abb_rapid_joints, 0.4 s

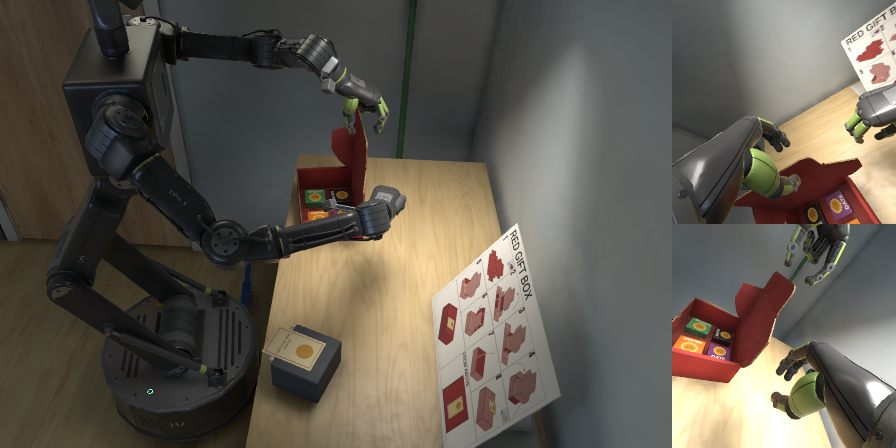R joints 53 40 -41 63 107 -66 -65, 600 -221 957, 14 35 -93, 38 84 38, 24, tips 15 28 124, 24 67 125, 6 66 125, -10 40 66, -21 40 59. L joints 83 -1 -64 77 37 -97 61, 576 -74 1111, 7 0 -100, -100 1 -7, 43, tips 15 -17 125, 24 -76 126, 6 -76 126, -10 -40 66, -22 -39 59. Torso joints 458. Base. Camera 360 -1264 1888, 9 74 -67, 99 -11 2
T_ROB_R: MoveAbsJ [53.3,39.8,-40.6,63.3,106.9,-66.1,-64.9], vmax, fine, tool0;
T_ROB_R: g_MoveTo 24.0;
T_ROB_R: Set_thumb [15.3,27.5,124.2];
T_ROB_R: Set_index [23.8,66.7,125.5];
T_ROB_R: Set_middle [5.8,66.3,125.0];
T_ROB_R: Set_ring [-9.9,40.1,65.7];
T_ROB_R: Set_little [-21.0,39.5,59.4];
T_ROB_L: MoveAbsJ [83.0,-0.9,-63.5,76.7,36.6,-96.9,61.3], vmax, fine, tool0;
T_ROB_L: g_MoveTo 43.2;
T_ROB_L: Set_thumb [15.3,-17.4,124.7];
T_ROB_L: Set_index [23.5,-75.7,125.8];
T_ROB_L: Set_middle [6.4,-75.7,125.5];
T_ROB_L: Set_ring [-9.6,-39.6,65.8];
T_ROB_L: Set_little [-21.7,-39.4,59.0];
Set_torso [457.9];
Set_base [0.0,0.0,0.0];

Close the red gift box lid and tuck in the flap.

T_ROB_R: MoveAbsJ [53.4,39.5,-40.7,63.6,106.5,-65.7,-64.4], vmax, fine, tool0;
T_ROB_R: g_MoveTo 16.2;
T_ROB_R: Set_thumb [15.3,31.5,124.2];
T_ROB_R: Set_index [23.8,61.7,125.5];
T_ROB_R: Set_middle [6.8,62.3,125.0];
T_ROB_R: Set_ring [-9.9,40.1,65.8];
T_ROB_R: Set_little [-20.7,39.5,59.4];
T_ROB_L: MoveAbsJ [81.2,0.0,-64.2,78.5,35.4,-96.1,62.4], vmax, fine, tool0;
T_ROB_L: g_MoveTo 32.3;
T_ROB_L: Set_thumb [15.3,-23.5,124.7];
T_ROB_L: Set_index [23.5,-69.7,125.8];
T_ROB_L: Set_middle [6.4,-69.7,125.6];
T_ROB_L: Set_ring [-9.6,-39.5,66.2];
T_ROB_L: Set_little [-21.5,-39.4,58.5];
